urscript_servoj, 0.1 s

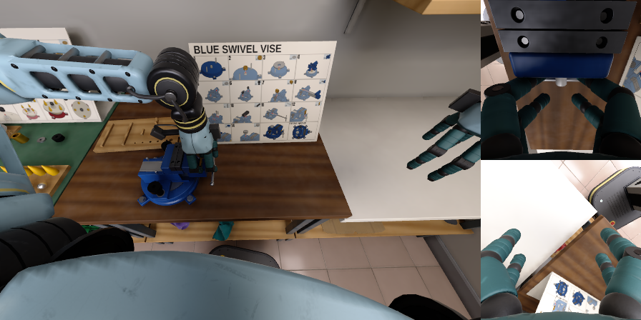R joints 133 76 -111 111 -73 106 71, 397 -349 180, 0 0 -100, -82 58 0, 96, tips 19 -56 131, 19 56 131, -19 56 131, -19 -57 131. L joints 122 54 -108 133 -70 81 88, 337 142 101, 1 -5 -100, 98 21 0, 33, tips 19 25 131, 19 -24 131, -19 -22 130, -19 23 131. Torso joints 616. Base. Camera 123 13 454, 55 11 -83, 19 -98 0
servoj([2.3176, 1.3294, -1.9286, 1.9458, -1.2752, 1.8521, 1.2419]) # right
rq_move(36) # right
set_thumb([0.019, -0.056, 0.131]) # right
set_index([0.019, 0.056, 0.131]) # right
set_middle([-0.019, 0.056, 0.131]) # right
set_ring([-0.019, -0.057, 0.131]) # right
servoj([2.1353, 0.9348, -1.8871, 2.3233, -1.2262, 1.4102, 1.5296]) # left
rq_move(180) # left
set_thumb([0.019, 0.025, 0.131]) # left
set_index([0.019, -0.024, 0.131]) # left
set_middle([-0.019, -0.022, 0.130]) # left
set_ring([-0.019, 0.023, 0.131]) # left
set_torso([0.616])
set_base([0.000, 0.000, 0.0000])

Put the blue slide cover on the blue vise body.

set_ring([-0.019, -0.056, 0.131]) # right
servoj([2.1785, 0.9342, -1.8331, 2.2928, -1.1463, 1.4697, 1.5135]) # left
rq_move(179) # left
set_thumb([0.019, 0.025, 0.130]) # left
set_index([0.019, -0.025, 0.130]) # left
set_middle([-0.019, -0.024, 0.131]) # left
set_ring([-0.019, 0.024, 0.131]) # left
set_base([0.000, 0.000, 0.0001])
